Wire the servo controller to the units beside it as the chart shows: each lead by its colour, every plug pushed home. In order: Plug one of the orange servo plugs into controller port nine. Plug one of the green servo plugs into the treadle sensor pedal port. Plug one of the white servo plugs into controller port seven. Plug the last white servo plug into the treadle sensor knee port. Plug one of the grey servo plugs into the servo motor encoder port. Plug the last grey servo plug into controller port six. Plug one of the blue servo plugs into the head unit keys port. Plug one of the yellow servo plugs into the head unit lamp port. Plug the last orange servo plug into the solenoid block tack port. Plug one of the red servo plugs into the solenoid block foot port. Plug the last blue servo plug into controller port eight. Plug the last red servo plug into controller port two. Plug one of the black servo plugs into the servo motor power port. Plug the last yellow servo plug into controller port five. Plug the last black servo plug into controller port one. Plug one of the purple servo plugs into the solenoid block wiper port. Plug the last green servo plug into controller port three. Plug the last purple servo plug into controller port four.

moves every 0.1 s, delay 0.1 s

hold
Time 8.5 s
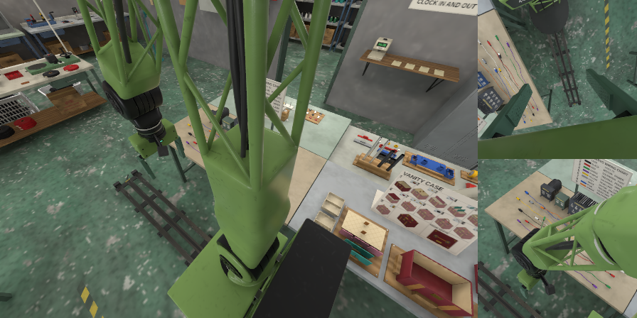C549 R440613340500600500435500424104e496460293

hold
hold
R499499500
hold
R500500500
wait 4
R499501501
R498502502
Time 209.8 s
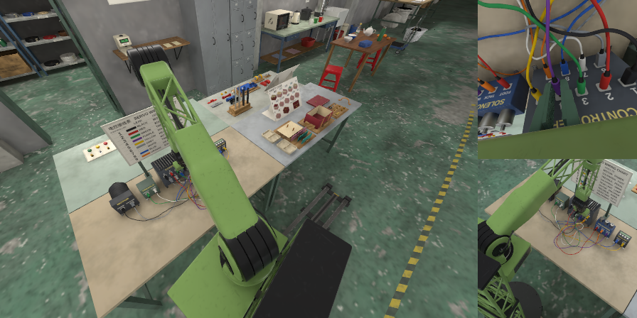C549 R403741434477594525426500433012e417566420

R497500503
R498500503
R497500504
R496500504
R496500505
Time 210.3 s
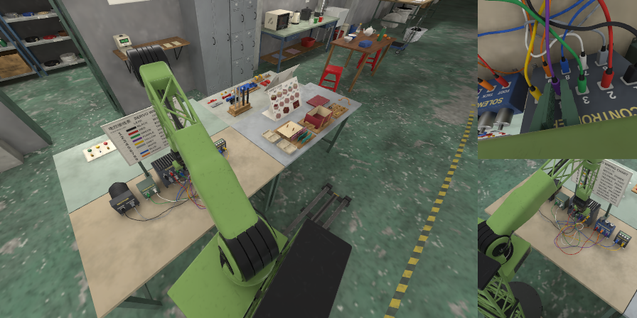C549 R402741436478594525426500433012e417566420

R495500506
R494500506
R494501507
R494500506
R495500506
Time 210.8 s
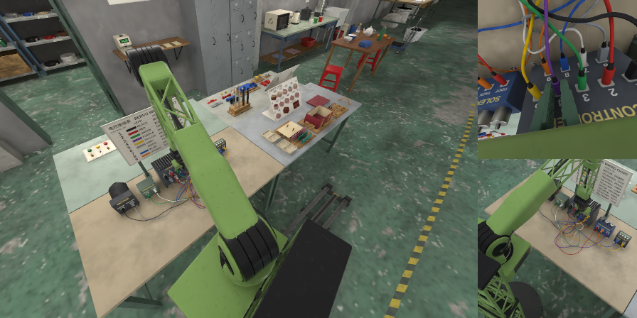C549 R401741437478595524426500433012e416566419

R495500506501500501500
R500501500500500500500
R500500501
hold
hold
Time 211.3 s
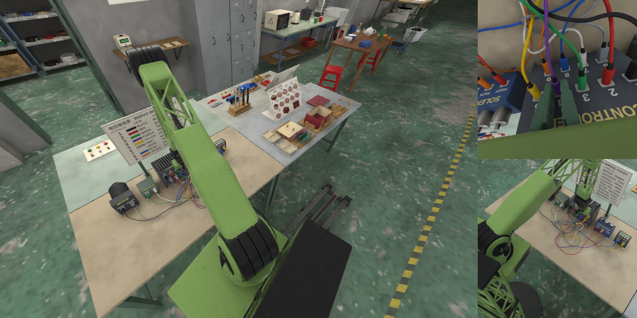C549 R401741437479595524426500433012e416566419

hold
hold
R499500501501500501511
hold
hold
hold
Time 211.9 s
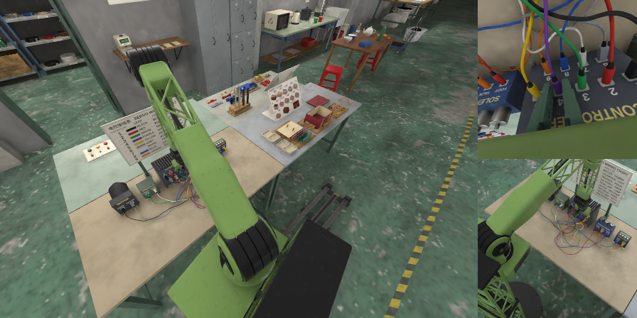C549 R401741437478594525426500433023e416566419

hold
R501497499
R503492497
R505484494501500501500
R508476491502500502506
R516471483
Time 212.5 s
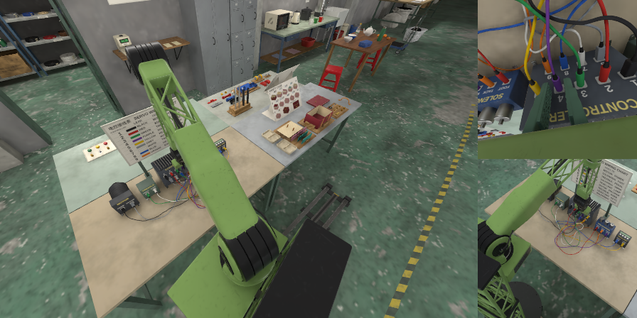C549 R402736435477594526426500433023e419560417

R524469474500500500516
R528470469
R528472467500500500513
R525476471
R521481476500500500512
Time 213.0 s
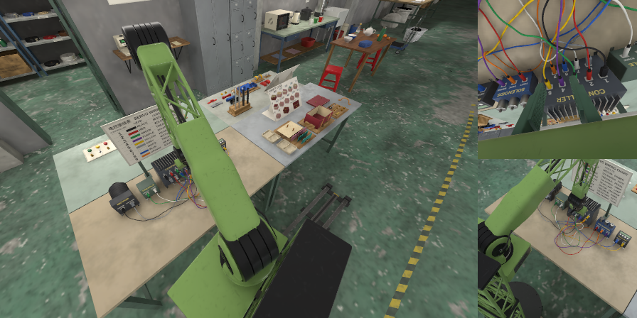C549 R414721422476593527426500433048e424547413

R514487484
R509492490499500500513
hold
R502499499
R500500500
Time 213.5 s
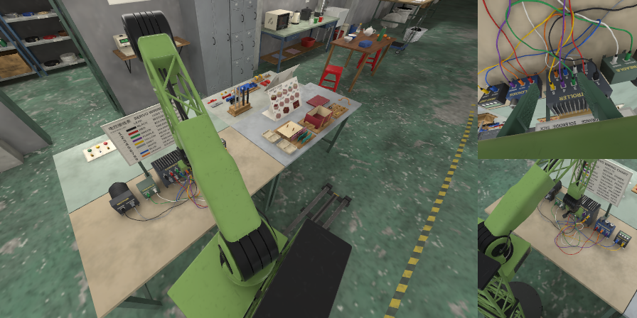C549 R421715414476593526426500433070e428541412

R500500500500500500510
hold
hold
hold
hold
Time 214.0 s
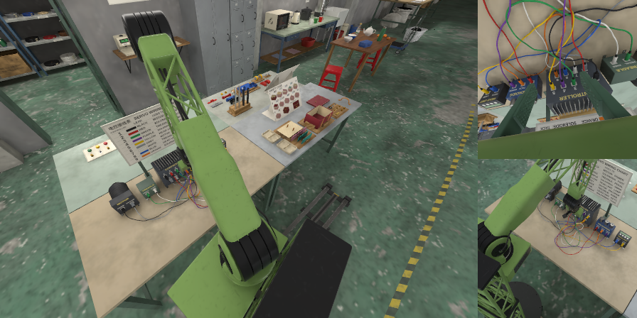C549 R421715414476593526426500433080e428541412

hold
hold
hold
hold
hold
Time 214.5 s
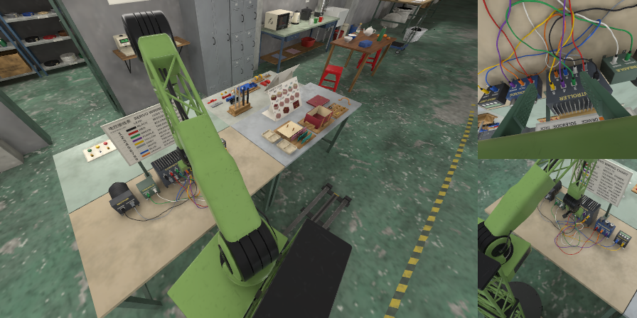C549 R421715414476593526426500433080e428541412

hold
hold
hold
hold
hold
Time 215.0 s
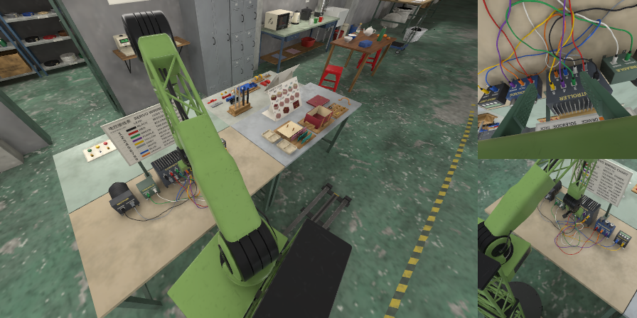C549 R421715414476593526426500433080e428541412

done
